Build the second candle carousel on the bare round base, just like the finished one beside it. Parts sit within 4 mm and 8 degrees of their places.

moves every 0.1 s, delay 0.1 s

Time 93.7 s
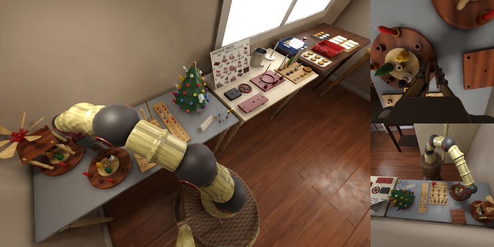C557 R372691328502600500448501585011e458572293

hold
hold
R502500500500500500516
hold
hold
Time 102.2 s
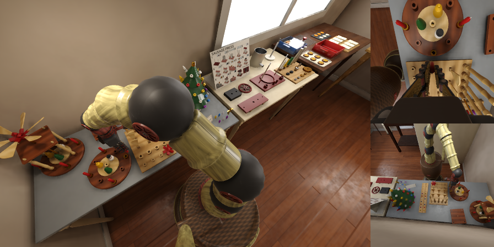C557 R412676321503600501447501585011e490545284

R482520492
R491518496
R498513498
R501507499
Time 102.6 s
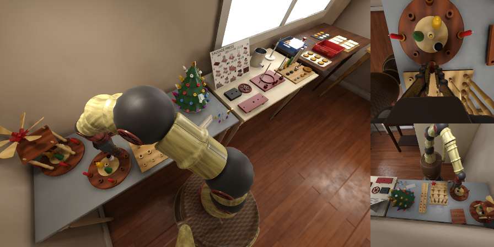C557 R405684318502600500447501585011e482550285

hold
hold
R501499500
hold
hold
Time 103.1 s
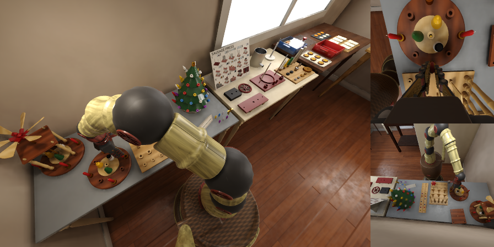C557 R405685318502600500447501585011e481551285

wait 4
R502499500
R504499501
R506500502
R506500502
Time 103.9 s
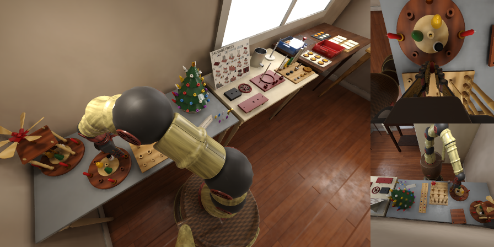C557 R406685318502600500447501585011e481551286

R506500502
R505500502
R504500501
R503501501
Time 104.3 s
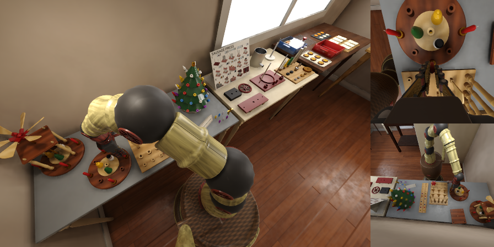C557 R407686319502600500447501585011e482551286

R502502500
R501503500
R501503499
R501503500
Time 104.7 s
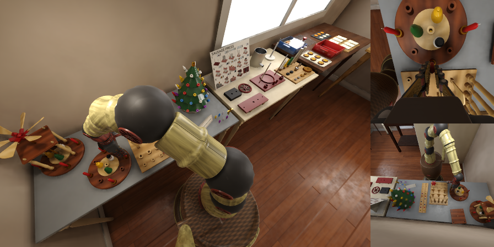C557 R408688319502600500447501585011e481551286

R502503499
R502503500
R501503499
R501503500
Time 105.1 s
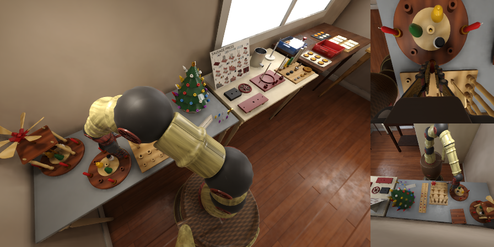C557 R408690319502600500447501585011e481552287

R501503500
R502503500
R502502499
R502501499
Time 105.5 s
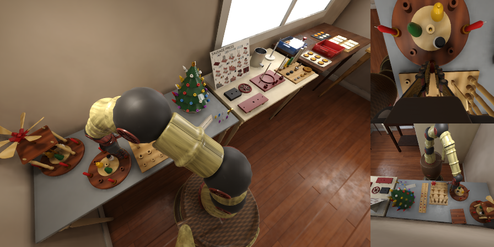C557 R408692320502600500447501585011e480553287

hold
R501498500
hold
hold
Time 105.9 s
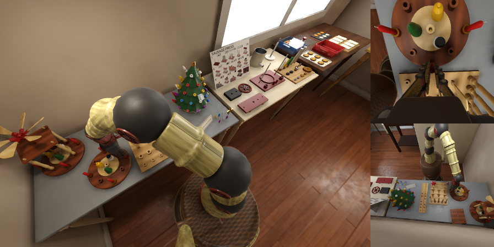C557 R408692320502600500447501585011e480553287

hold
hold
hold
R502498499500500500516
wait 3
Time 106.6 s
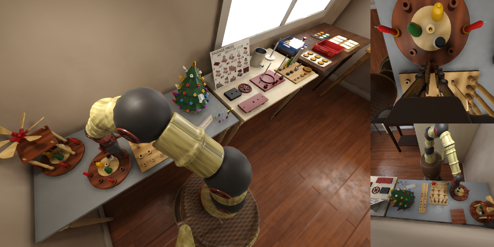C557 R408692319502600500447501585013e480553287

hold
hold
hold
hold
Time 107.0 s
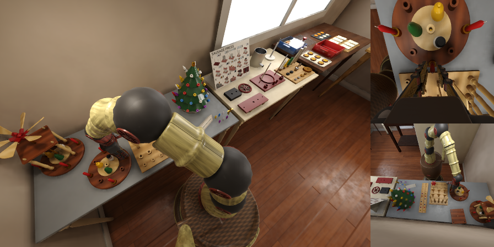C557 R408692319502600500447501585027e480553287

hold
hold
hold
hold
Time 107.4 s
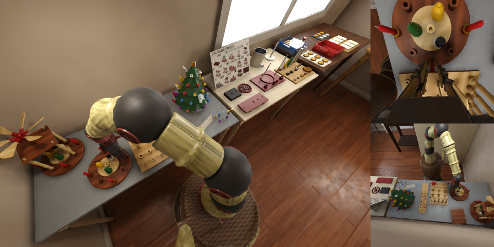C557 R408692319502600500447501585027e480553287

R501495500
R501491500
R501483499
R501476499
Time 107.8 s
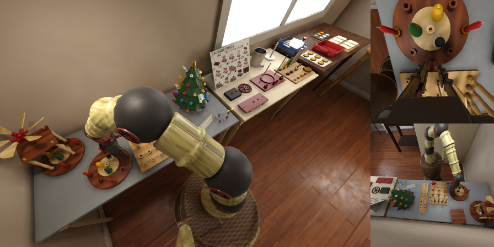C557 R408690320502600500447501585027e481552287

R501466500
R501458503
R501456509
R499458517500501500512
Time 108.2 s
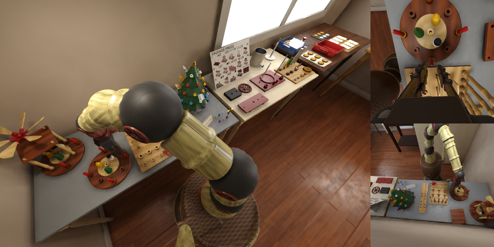C557 R408676320502600500447501585027e486548285

R497464526
R496468535
R496473543
R495475549
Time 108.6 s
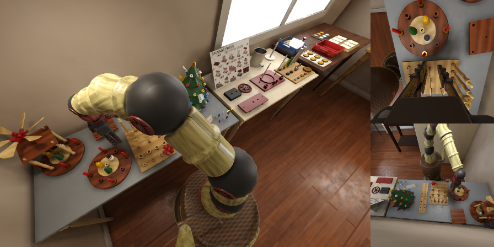C557 R407664330502600500448501585030e488545287

R495479550500500500500
R495481548
R496486542
R497492535
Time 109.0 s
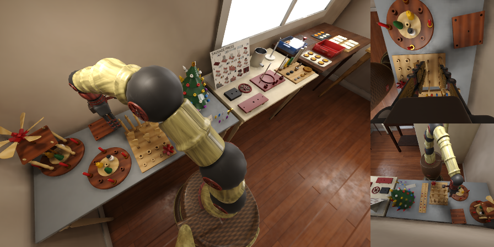C557 R404654352502600499448502585039e486548295

R498497524
R499501515
R500502506
R501502502
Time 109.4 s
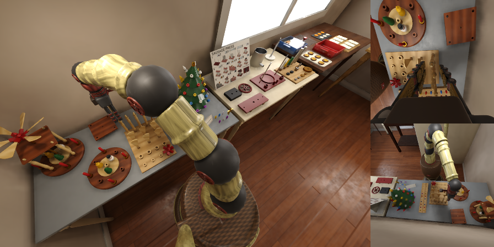C557 R403654360502600499448502585039e483552301

hold
hold
hold
R501499499
hold
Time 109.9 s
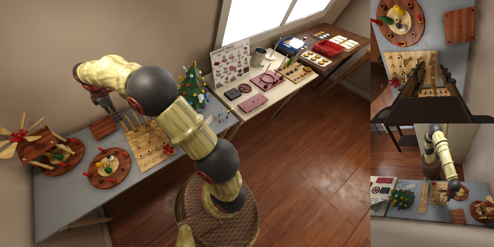C557 R403655361502600500448501585039e483552302

hold
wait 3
R502500498501500500500
R502503497502499500500
R502510496502499501500
